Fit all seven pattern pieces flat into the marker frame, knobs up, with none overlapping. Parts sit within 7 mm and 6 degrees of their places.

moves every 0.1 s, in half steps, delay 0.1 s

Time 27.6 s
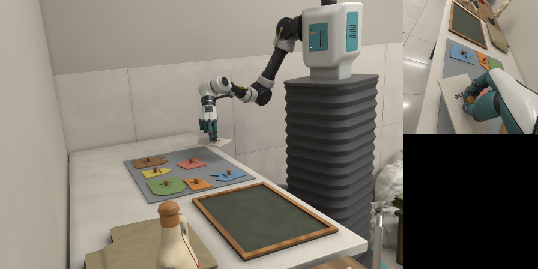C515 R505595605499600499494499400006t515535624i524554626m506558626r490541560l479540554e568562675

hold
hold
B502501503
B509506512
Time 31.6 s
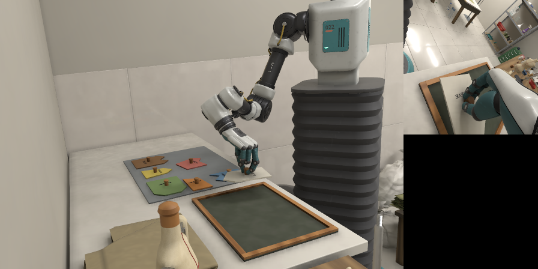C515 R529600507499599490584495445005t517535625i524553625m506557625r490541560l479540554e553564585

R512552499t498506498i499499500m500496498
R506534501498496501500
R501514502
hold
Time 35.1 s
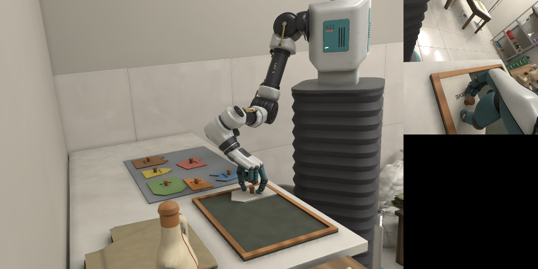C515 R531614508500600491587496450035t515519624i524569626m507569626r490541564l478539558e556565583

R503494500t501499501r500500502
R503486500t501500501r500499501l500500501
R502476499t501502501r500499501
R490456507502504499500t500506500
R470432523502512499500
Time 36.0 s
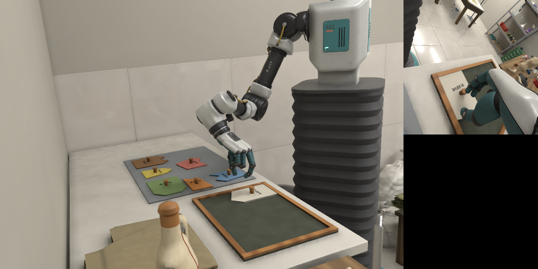C515 R519601517498600493577497436030t515524625i524569626m507569626r490540566l478539559e542559600

R406498571502540499500
R408498570502540499500
R406498571502540499500
R406498571503540500500
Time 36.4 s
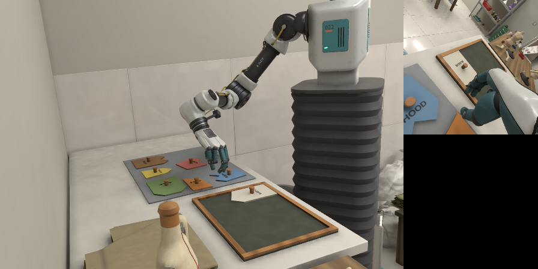C515 R500601531498600495557497418029t516525625i524569626m507569626r490540566l478539559e530547617

R404498572503540500500
R404496572502540499500
R404496572502540499500
R404498572502540499500
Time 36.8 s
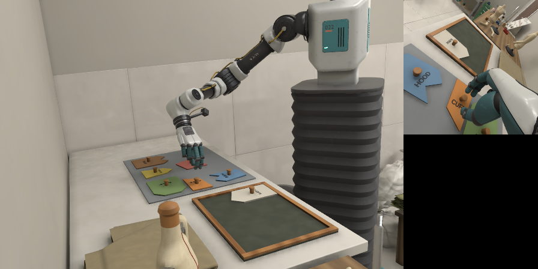C515 R480601545498600497532497405029t516525625i524569626m507569626r490540566l478539559e522533627

R405498570502538499500
R406498571502538499500
R406498571503540500500
R406498571503540500500
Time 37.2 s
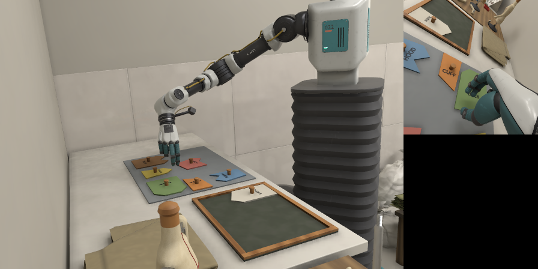C515 R461602559499600498506498400029t516525625i524569626m507569626r490540566l478539559e518527628

R419506562502534499500
R436516548502526499500
R463526528502516499500
R486524511502508499500
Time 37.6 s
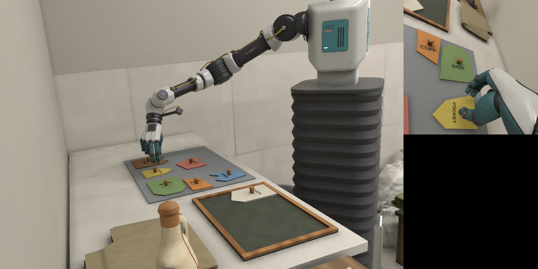C515 R445604571500600499485499401029t516525625i524569626m507569626r490540566l478539559e517529622

R501516502
hold
hold
hold
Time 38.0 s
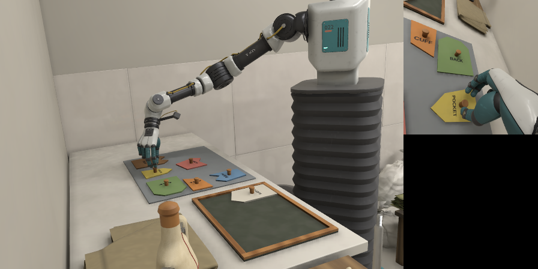C515 R444607572500600500483500402029t516525625i524569626m507569626r490540566l478539559e517531619

hold
hold
R505494496
hold
hold
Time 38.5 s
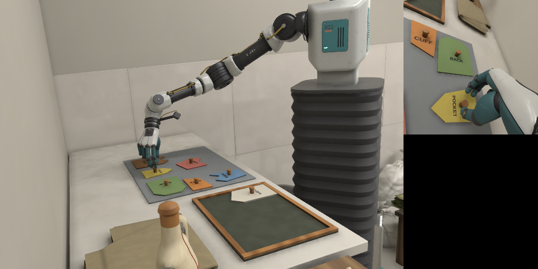C515 R444607571500600500483500402029t516525625i524569626m507569626r490540566l478539559e517531619

hold
R502504503t499506500i500494500m500494500
R501512504
R501520504t500506500i500493500m500494500
R504520502t500505500i500493500m500494500
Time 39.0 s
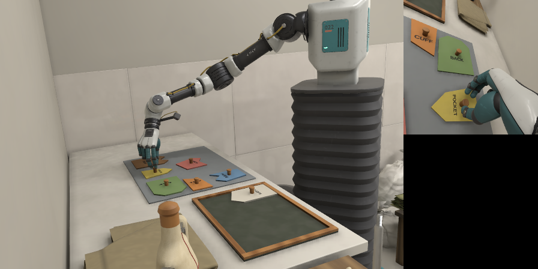C515 R444609572500600500483500402019t515529625i524564626m507564626r490540566l478539559e517532616

R506518501t500505500i500493500m500494500
R506512498t500505500i500493500m500494500
Rt500503499i500497499m500498499
Rt501506497i499498498m500498498r500500498l501501499
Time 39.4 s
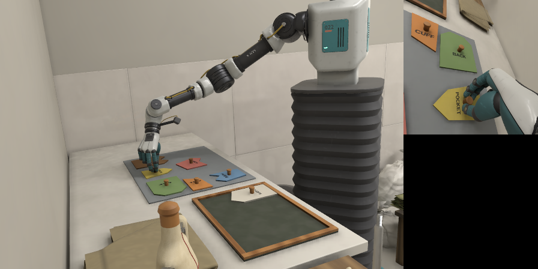C515 R444613572500600500483500402009t515533625i524556626m507558626r490540566l478539559e517534613

Rt501506498r500500497l501500497
Rt500506498i500497499m500497499l501500497
Rr500500497
Rt500505499l500501498
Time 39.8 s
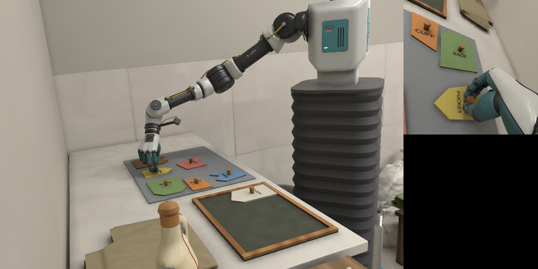C515 R444613572500600500483500402008t515535624i524556625m507558625r490540563l479539557e518534613

Rr500501498
hold
hold
R504492502
